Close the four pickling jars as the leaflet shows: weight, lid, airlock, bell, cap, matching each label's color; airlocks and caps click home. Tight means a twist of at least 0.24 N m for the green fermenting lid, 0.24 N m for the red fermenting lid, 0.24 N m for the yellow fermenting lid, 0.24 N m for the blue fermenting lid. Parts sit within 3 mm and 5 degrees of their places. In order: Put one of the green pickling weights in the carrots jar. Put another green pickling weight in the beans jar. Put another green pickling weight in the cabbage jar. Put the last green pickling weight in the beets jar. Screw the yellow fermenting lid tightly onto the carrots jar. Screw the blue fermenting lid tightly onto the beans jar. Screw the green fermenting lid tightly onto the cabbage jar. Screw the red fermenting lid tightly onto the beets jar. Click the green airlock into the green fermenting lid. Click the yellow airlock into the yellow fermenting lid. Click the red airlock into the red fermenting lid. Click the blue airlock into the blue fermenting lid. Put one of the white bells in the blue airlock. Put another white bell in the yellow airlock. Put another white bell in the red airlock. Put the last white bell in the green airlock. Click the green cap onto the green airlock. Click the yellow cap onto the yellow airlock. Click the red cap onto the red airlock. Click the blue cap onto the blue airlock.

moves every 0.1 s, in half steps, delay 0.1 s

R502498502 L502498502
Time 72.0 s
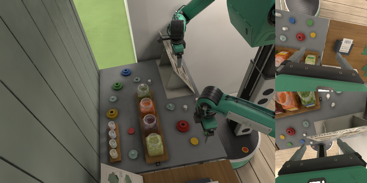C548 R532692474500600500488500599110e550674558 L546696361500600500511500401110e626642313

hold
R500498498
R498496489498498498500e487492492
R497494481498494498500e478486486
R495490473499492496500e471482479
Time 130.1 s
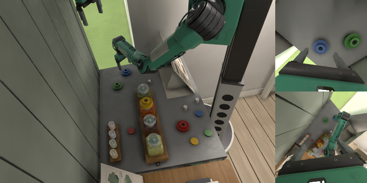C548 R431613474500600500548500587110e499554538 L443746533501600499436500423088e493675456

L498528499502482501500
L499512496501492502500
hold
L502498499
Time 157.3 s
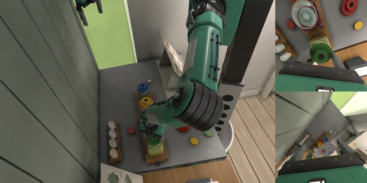C548 R431613473500600500548500587110e499554538 L491728369500600500583500444073e524598324

L502500501500594500500
L502500501500594500500
L502500501500594500500
L501500504498592501500
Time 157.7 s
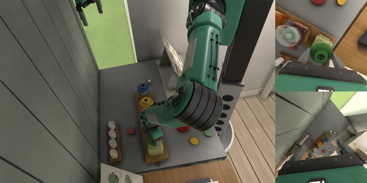C548 R431613473500600500548500587110e499554538 L491728369500600500526500403073e523597324

L501500504498592501500
L501500504500594500500
L501500502500594500500
L501500504498594501500
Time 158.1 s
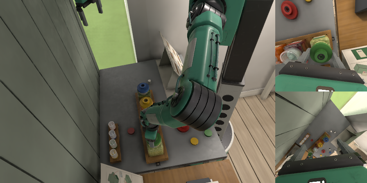C548 R431613473500600500548500587110e499554538 L491728369500600500457500410073e523597324

L501500504498592501500
L501500504498592501500
L503500503500594500500
L503500503500594500500
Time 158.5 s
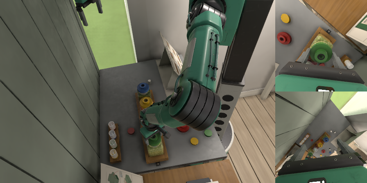C548 R431613473500600500548500587110e499554538 L491728369500600500413500452073e522597324

L503500503498592501500
L503500503498592501500
L503500503498594501500
L505500503498594501500
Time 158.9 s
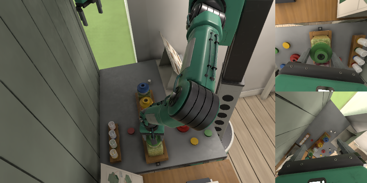C548 R431613473500600500548500587110e499554538 L491728369500600500404500529073e522597324

L505500503499592502500
L505500503500592500500
L503500503498594501500
L505500503498594501500
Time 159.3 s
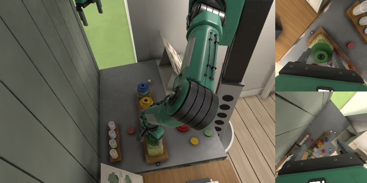C548 R431613473500600500548500587110e499554538 L491728369500600500438500579073e521597324

L505500503498592501500
L505502503498592501500
L505500503498594499500
L504500501498594499500
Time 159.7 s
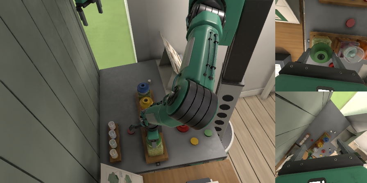C548 R431613473500600500548500587110e499554538 L491728370500600500514500599073e521597325

L504500501498592501500
L504500501498592501500
L504500501498566501500
L504500501498526501500
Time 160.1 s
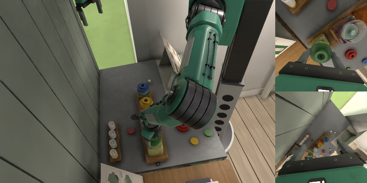C548 R431613473500600500548500587110e499554538 L491729370500600501569499572073e520596325

hold
L504500501498500501500
hold
L502498501500500500500
hold
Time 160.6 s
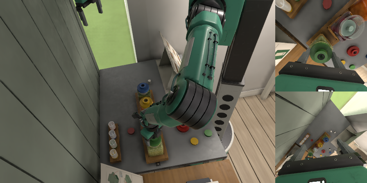C548 R431613473500600500548500587110e499554538 L491729370500600501571499571073e520596325

hold
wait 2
L504498501500500500515
hold
hold
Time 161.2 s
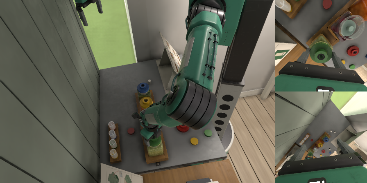C548 R431613473500600500548500587110e499554538 L491729370501600501571499571088e520597325

hold
L502498501499476502500
L502500501499436502500
L502500501500410500500
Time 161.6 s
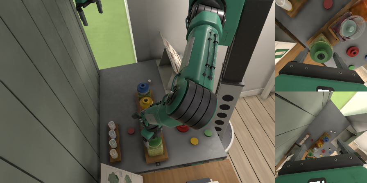C548 R431613473500600500548500587110e499554538 L491729370500600500560500580088e520597325

L502498501500402500500
L502498501500400500500
L502498501500400500500
L502498501501400502500
